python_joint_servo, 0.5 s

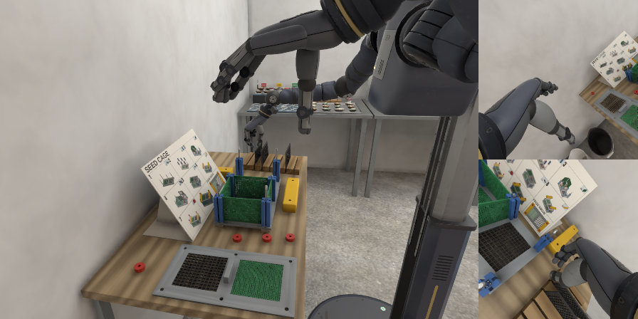R joints 16 49 -22 81 60 -52 -15, 530 -403 167, -9 -1 -100, 94 32 -9, 14, tips 15 32 125, 23 61 125, 6 61 125, -10 40 66, -22 39 60. L joints -60 60 89 122 104 -66 -14, 360 470 551, 29 -9 -95, -91 27 -30, 96, tips 15 12 123, 21 -106 124, 4 -106 125, -13 -107 122, -28 -104 102. Torso joints 908. Base. Camera 305 863 647, 22 -89 -40, -97 -22 -3
right.servo_j([0.273, 0.856, -0.380, 1.411, 1.049, -0.915, -0.261])
right.gripper.move(0.014)
right.move_thumb(0.015, 0.032, 0.125)
right.move_index(0.023, 0.061, 0.125)
right.move_middle(0.006, 0.061, 0.125)
right.move_ring(-0.010, 0.040, 0.066)
right.move_little(-0.022, 0.039, 0.060)
left.servo_j([-1.045, 1.042, 1.554, 2.129, 1.811, -1.154, -0.244])
left.gripper.move(0.096)
left.move_thumb(0.015, 0.012, 0.123)
left.move_index(0.021, -0.106, 0.124)
left.move_middle(0.004, -0.106, 0.125)
left.move_ring(-0.013, -0.107, 0.122)
left.move_little(-0.028, -0.104, 0.102)
torso.move(0.908)
base.move(0.000, 0.000, 0.000)

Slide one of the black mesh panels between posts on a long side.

right.servo_j([0.265, 0.873, -0.285, 1.202, 0.986, -0.810, -0.121])
right.gripper.move(0.013)
right.move_ring(-0.010, 0.040, 0.067)
right.move_little(-0.021, 0.039, 0.060)
left.servo_j([-1.045, 1.043, 1.553, 2.129, 1.810, -1.153, -0.243])
